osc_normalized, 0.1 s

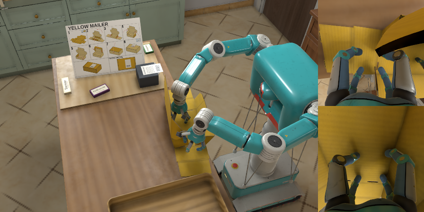R 594 -58 15, 1 -1 -100, 64 -76 1, 70, tips 0 -42 123, 49 0 124, 0 41 123, -45 0 123. L 601 151 59, 15 -13 -98, 66 -72 20, 54, tips 0 33 124, 34 0 123, 0 -34 123, -35 0 124. Base. Camera 986 1001 1329, -18 -66 -73, -96 28 -2

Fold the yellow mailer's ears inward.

[0.000, 0.000, 0.000, 0.000, 0.000, 0.000, -0.03, 0.000, 0.019, -0.007, -0.010, 0.000, -0.006, 0.000, -0.023, -0.006, 0.012, 0.000, -0.010, 0.035, -0.071, -0.036, 0.000, 0.000, 0.000, 0.11, 0.000, 0.003, -0.006, 0.000, 0.000, 0.000, 0.000, 0.000, 0.000, 0.000, 0.000, 0.000, 0.000, 0.000, 0.000]
